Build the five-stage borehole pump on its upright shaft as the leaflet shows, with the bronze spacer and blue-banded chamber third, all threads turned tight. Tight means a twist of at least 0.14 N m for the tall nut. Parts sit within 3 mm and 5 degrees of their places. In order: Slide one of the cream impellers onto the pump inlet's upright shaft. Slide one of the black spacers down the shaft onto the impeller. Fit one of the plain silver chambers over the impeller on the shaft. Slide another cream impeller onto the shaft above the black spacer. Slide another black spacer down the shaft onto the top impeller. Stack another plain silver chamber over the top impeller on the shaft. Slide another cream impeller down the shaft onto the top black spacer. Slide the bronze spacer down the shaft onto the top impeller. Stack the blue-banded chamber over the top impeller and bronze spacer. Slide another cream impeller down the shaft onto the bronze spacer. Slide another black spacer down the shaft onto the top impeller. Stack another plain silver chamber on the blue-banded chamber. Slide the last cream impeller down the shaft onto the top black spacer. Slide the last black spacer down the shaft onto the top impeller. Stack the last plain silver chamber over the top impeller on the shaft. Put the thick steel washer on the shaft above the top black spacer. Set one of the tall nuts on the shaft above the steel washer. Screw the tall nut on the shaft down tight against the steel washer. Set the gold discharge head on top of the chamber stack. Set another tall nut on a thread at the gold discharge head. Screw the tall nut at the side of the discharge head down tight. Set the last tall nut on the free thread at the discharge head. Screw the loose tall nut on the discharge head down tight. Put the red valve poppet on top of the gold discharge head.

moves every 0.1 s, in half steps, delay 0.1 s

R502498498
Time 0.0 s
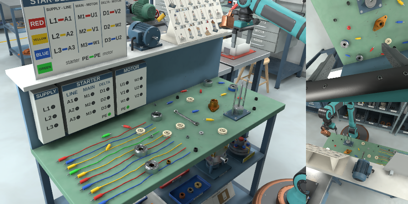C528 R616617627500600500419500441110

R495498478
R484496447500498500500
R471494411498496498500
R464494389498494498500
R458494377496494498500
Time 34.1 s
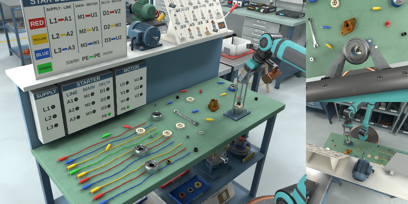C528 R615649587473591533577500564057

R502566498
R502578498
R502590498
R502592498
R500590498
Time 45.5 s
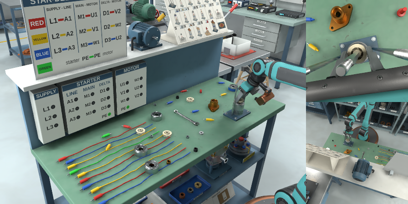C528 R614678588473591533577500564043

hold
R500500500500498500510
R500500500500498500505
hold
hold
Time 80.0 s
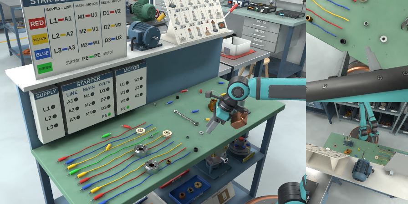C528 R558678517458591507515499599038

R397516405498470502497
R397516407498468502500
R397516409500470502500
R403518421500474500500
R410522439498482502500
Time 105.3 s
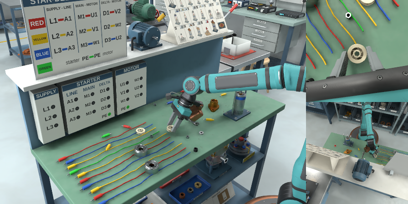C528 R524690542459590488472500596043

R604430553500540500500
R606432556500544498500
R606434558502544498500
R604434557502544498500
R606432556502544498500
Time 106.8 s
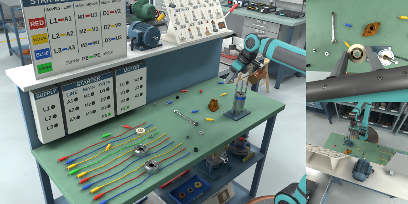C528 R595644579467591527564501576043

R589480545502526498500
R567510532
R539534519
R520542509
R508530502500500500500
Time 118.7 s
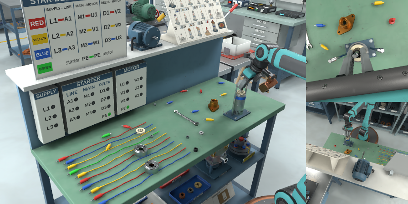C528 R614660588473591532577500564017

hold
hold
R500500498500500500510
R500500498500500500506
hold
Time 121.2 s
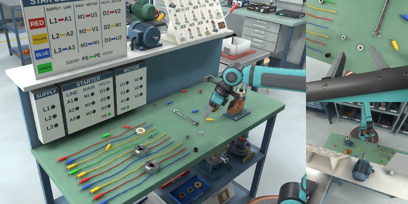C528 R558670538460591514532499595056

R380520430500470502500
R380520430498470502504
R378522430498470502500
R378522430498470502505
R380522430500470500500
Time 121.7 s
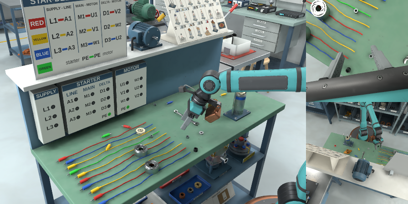C528 R531675523458591505510499600069

R380520430500472500504
R382522432500472502500
R384524434498472502500
R394524446498478502500
R407526459498486502500
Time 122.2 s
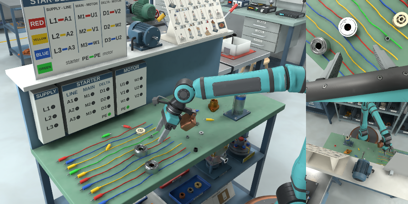C528 R504681508458591496488499599073

R423528473500492502500
R437526482
R460516491
R482506495
hold
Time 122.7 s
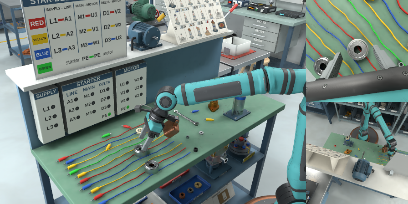C528 R489686503459591494483499599073

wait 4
R504496500
hold
hold
hold
R502516502
R502534502
R502542502
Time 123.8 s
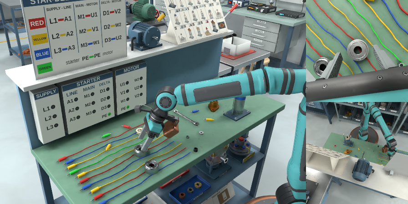C528 R489687503458591493483499599073

R502534500
R502526500
R502520500
R502512500
hold
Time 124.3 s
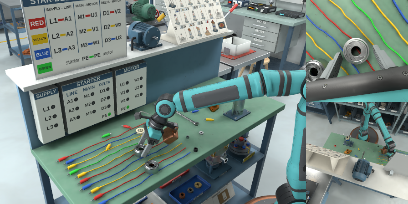C528 R489696504458591493483499599073

hold
R502498500500500500479
hold
hold
hold
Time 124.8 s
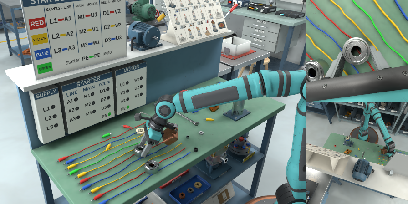C528 R489696504458591493483500599058

R502496500500500500492
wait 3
R526470507500502500504
R549446518500504500500
R579428537500512502500
R594430553500518500500
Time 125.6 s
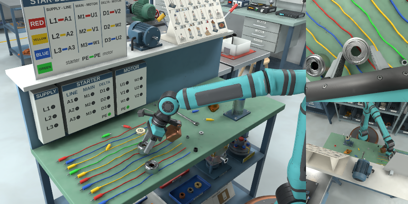C528 R496689507458591494486500599057

R602438563500524500500
R604444569500526500500
R606446572500528500500
R608448574502528500500
R608446574502528500500
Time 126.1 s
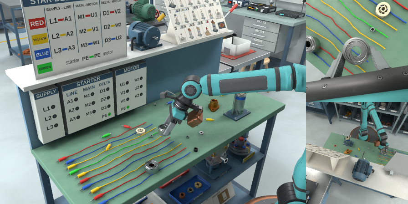C528 R517678520457590501504501600057

R608448574502528500500
R608448574500530498500
R608448574500530498500
R606448574500530498500
R608448574502528500500
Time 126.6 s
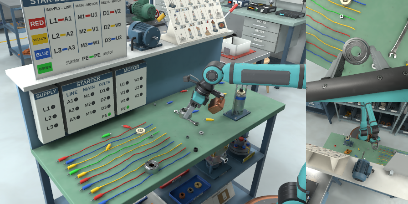C528 R543665538459591511528501596057

R608448574502528500500
R608448574502528500500
R606448574500528498500
R606448574500528498500
R608448574502530500500
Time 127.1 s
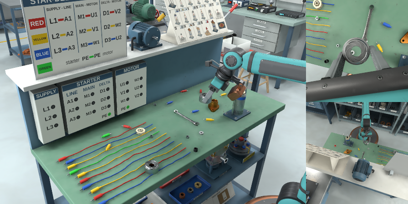C528 R565655553462591519546501589057

R608448574502530500500
R608448574502530500500
R608448574502528498500
R608448572502528498500
R608450572500528498500
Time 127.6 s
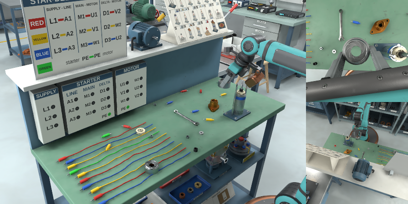C528 R589644570467590527564501577057

R608454574500528498500
R606464572500526498500
R588486559
R565514542502510500500
R539534525502504500500
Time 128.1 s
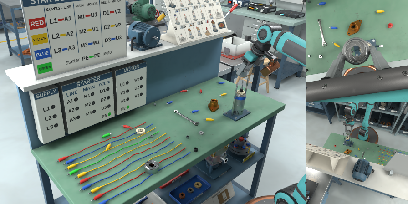C528 R611637584472591532576501565057

R520542513
R508530504
hold
hold
R502496498
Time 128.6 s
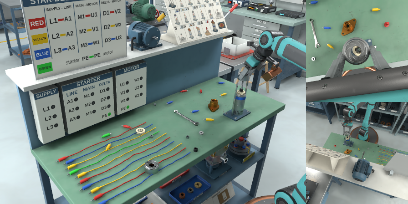C528 R615644587473591532577500564057

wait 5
R500498498
hold
hold
hold
R502498496
R502502496
R502516496
R502530498
R502542498
R502546498
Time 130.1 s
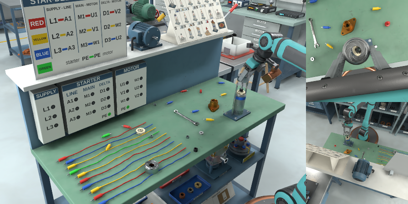C528 R615647587473591533577500564057

R500554498
R500562498
R502558498
R502544498
R502530498
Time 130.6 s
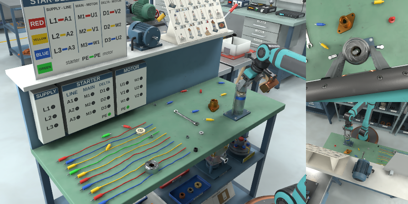C528 R615660587473591533577500564057

R502522498
R502512498
hold
hold
hold
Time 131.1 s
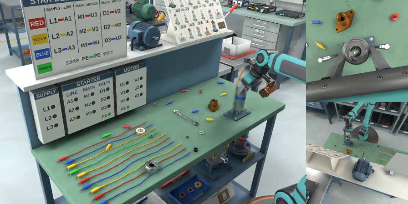C528 R615666587473591533577500564057

R500500498500500500510
R500500498500500500504
hold
hold
R512494486
R531488463
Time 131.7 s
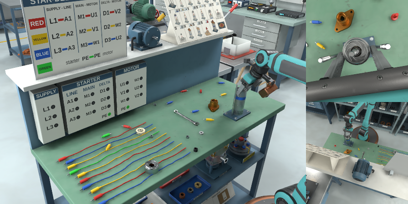C528 R615666587473591533577500564061

R550480440
R561476424
R539480421500496500500
R492490426500490500500
R442504436500484498500
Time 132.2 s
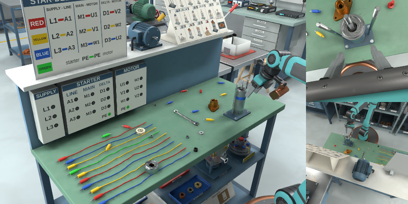C528 R624662573472590533576500565061

R406512453500480500500
R385516464500478500500
R375518470498476500500
R371520470498476500500
R369520468498476502500
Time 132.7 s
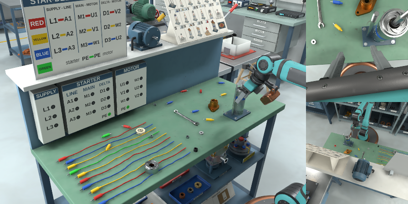C528 R604665564469591529567499575061

R369520468500476502500
R369520468500476502500
R369520468500476502500
R369520466498476502500
R369520466498476502500
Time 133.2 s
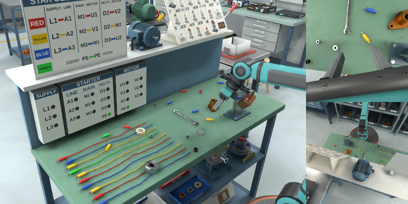C528 R575670557465591523552499585061

R369520468498476502500
R369520468500478502500
R371520468500478502500
R371520466500476502500
R371520466500476502500
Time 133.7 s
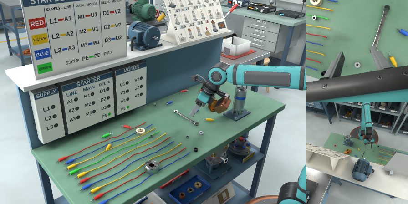C528 R546674550462591516537499593061

R369518466500476502500
R371520468498478502500
R375520472498480502500
R387520478500484502500
R400520489500488502500
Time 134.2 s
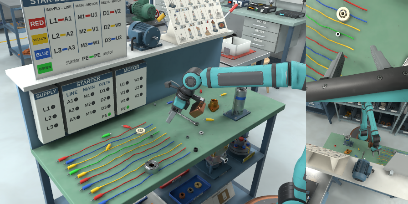C528 R517679543459591509520500598061

R414520497
R422522505
R424522507500498502500
R428522508
R434520508
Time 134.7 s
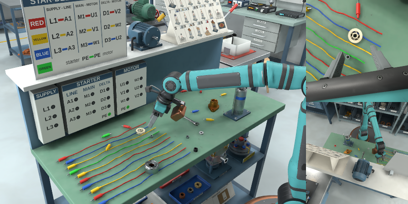C528 R497685543459591506515500599061

R450516508
R472506505
R490500502
hold
hold
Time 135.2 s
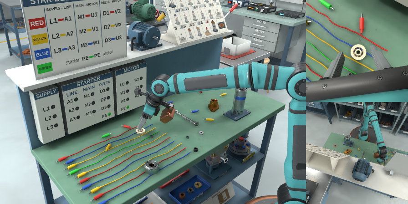C528 R486688544458591506514500599061

hold
hold
hold
R504496502
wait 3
R502514498
R502532498500498500500
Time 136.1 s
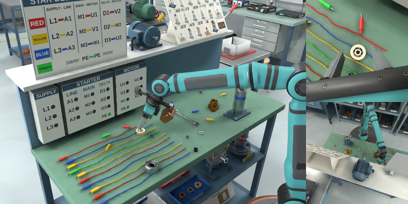C528 R486688544458591506514500599061

R502538498
R504534500
R504524500
R502520500
R502512498
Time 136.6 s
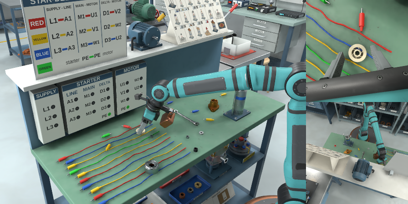C528 R486696544458591506513500599061

hold
hold
hold
R502498500500500500476
hold
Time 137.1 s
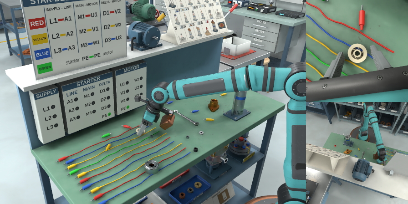C528 R486697544458591506513500599061

hold
hold
hold
R502496500500500500493
R502496500500500500504
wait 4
R526472501
R552446504500502502500
R584426515500508502500
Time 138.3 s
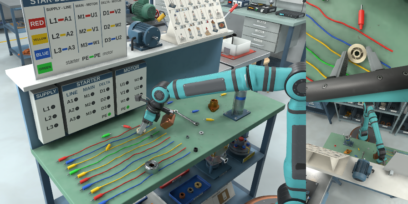C528 R488695544458591506513500599042

R601426525500512500500
R611436536500516500500
R617442542500516498500
R619444542500518498500
R619444544500518498500
